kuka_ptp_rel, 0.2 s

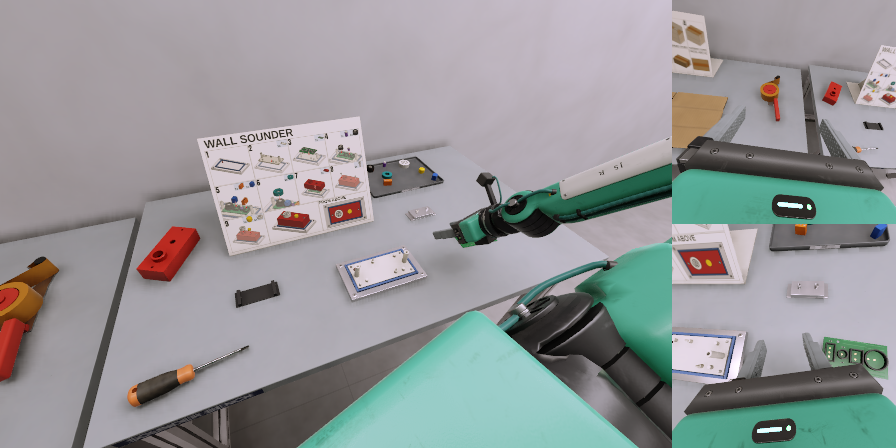R joints 16 125 -64 130 -28 -10 -47, 381 -562 71, 67 0 -74, -1 -100 -1, 54. L joints 10 55 45 133 -98 94 7, 442 456 333, 83 -25 -50, -30 -95 -2, 110. Torso joints 606. Base. Head -34 43. Camera 121 -46 553, 61 -41 -68, -55 -83 0

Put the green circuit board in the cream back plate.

R: PTP_REL {A1 -6.65, A2 1.39, A3 3.30, A4 1.49, A5 6.67, A6 -8.31, A7 1.95}
